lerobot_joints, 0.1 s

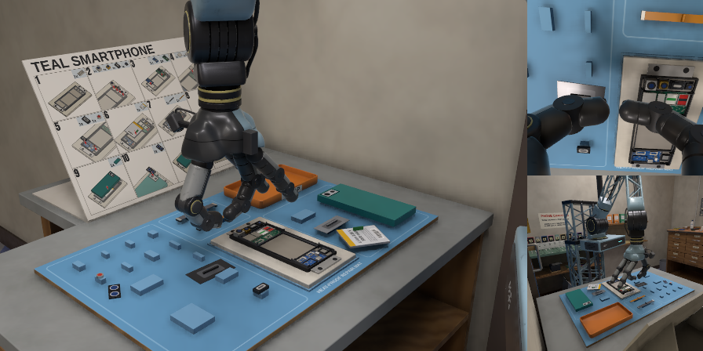R joints 6 34 -29 118 29 35 56, 555 -280 927, 0 1 -100, -36 -93 -1, 9, tips 0 -18 158, 30 123 158, 0 14 160, -30 124 157. Torso joints 527. Camera 226 430 1308, 32 -87 -37, -94 -35 0
{"j1.pos": 5.7, "j2.pos": 34.0, "j3.pos": -29.4, "j4.pos": 117.9, "j5.pos": 29.1, "j6.pos": 35.3, "j7.pos": 55.9, "grip.pos": 6, "thumb_x.pos": 0.0, "thumb_y.pos": -17.7, "thumb_z.pos": 157.8, "index_x.pos": 30.3, "index_y.pos": 122.9, "index_z.pos": 158.4, "middle_x.pos": 0.0, "middle_y.pos": 14.2, "middle_z.pos": 159.5, "ring_x.pos": -30.3, "ring_y.pos": 124.1, "ring_z.pos": 157.4, "t1.pos": 526.7}

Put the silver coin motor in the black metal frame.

{"j1.pos": 1.0, "j2.pos": 35.2, "j3.pos": -29.5, "j4.pos": 115.5, "j5.pos": 29.0, "j6.pos": 36.7, "j7.pos": 61.1, "grip.pos": 6, "thumb_x.pos": 0.0, "thumb_y.pos": -17.6, "thumb_z.pos": 156.9, "index_x.pos": 30.3, "index_y.pos": 124.8, "index_z.pos": 157.3, "middle_x.pos": 0.0, "middle_y.pos": 15.1, "middle_z.pos": 160.4, "ring_x.pos": -30.3, "ring_y.pos": 124.6, "ring_z.pos": 156.4, "t1.pos": 526.7}
